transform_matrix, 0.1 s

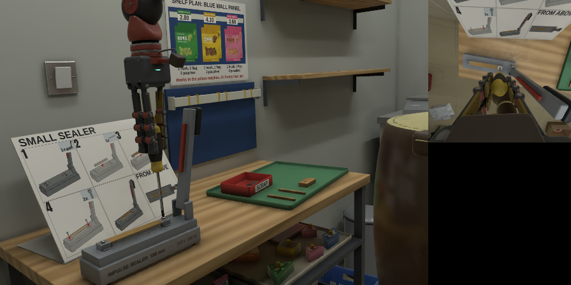R 500 401 245, -1 -1 -100, 55 -83 0, 32. Camera -318 636 380, 90 -41 -17, -42 -90 -5
matrix: 0.833 0.553 -0.014 0.500 0.553 -0.833 -0.007 0.401 -0.016 -0.002 -1.000 0.245; gripper: 0.032

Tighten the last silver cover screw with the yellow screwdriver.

matrix: 0.476 0.880 -0.007 0.499 0.880 -0.476 -0.006 0.401 -0.009 -0.004 -1.000 0.245; gripper: 0.022
